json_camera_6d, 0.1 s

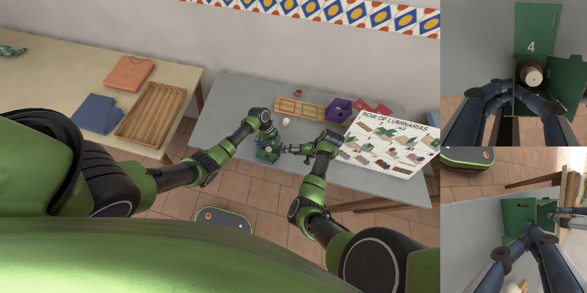R 364 31 897, -66 10 74, -67 -52 -52, 0, tips 0 26 138, 12 23 156, -12 19 155. L 235 -11 908, 0 44 90, 92 35 -18, 0, tips 0 6 143, 12 -7 144, -12 -6 145. Base. Camera 908, 0 -44 -90
{"right": {"position": [0.364, 0.031, 0.897], "rotation": [-0.335, 0.845, -0.417, -0.671, -0.525, -0.524], "gripper": 0.000, "thumb": [0.000, 0.026, 0.138], "index": [0.012, 0.023, 0.156], "middle": [-0.012, 0.019, 0.155]}, "left": {"position": [0.235, -0.011, 0.908], "rotation": [0.397, -0.823, 0.407, 0.918, 0.354, -0.180], "gripper": 0.000, "thumb": [0.000, 0.006, 0.143], "index": [0.012, -0.007, 0.144], "middle": [-0.012, -0.006, 0.145]}, "base": [0.000, 0.000, 0.000]}

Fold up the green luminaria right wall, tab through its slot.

{"right": {"position": [0.354, 0.027, 0.897], "rotation": [-0.334, 0.845, -0.418, -0.669, -0.525, -0.526], "gripper": 0.000, "thumb": [0.000, 0.035, 0.131], "index": [0.012, 0.018, 0.154], "middle": [-0.012, 0.016, 0.154]}, "left": {"position": [0.236, -0.009, 0.910], "rotation": [0.396, -0.821, 0.410, 0.918, 0.356, -0.175], "gripper": 0.000, "thumb": [0.000, -0.013, 0.132], "index": [0.012, 0.013, 0.134], "middle": [-0.012, 0.010, 0.137]}, "base": [0.000, 0.000, 0.000]}
